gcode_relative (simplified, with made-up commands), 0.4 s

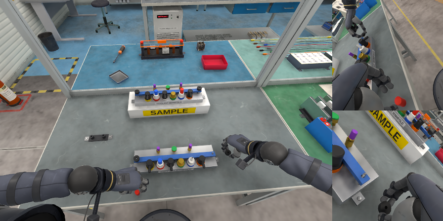R 445 -227 43, 0 0 -100, 84 54 0, 17, tips 15 30 124, 24 61 125, 6 62 125, -10 40 61, -21 40 56. L 237 141 59, 1 -3 -100, -38 93 -4, 29, tips 15 -25 125, 23 -69 125, 7 -69 125, -10 -40 66, -21 -39 59. Base. Camera 125 10 694, 62 9 -78, 14 -99 0

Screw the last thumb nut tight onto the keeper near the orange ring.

T1 G91 G1 X-16.5 Y56.0 Z39.2 A0.0 B0.3 C7.4 S1.8
T1 M100 (thumb) 0.7 2.0 -1.0
T1 M100 (middle) -0.6 -1.4 -0.7
T1 M100 (ring) 0.1 0.4 -2.9
T1 M100 (little) -0.6 1.1 -2.6
T2 G91 G1 X0.0 Y0.0 Z0.0 A0.0 B0.0 C0.0 S28.3
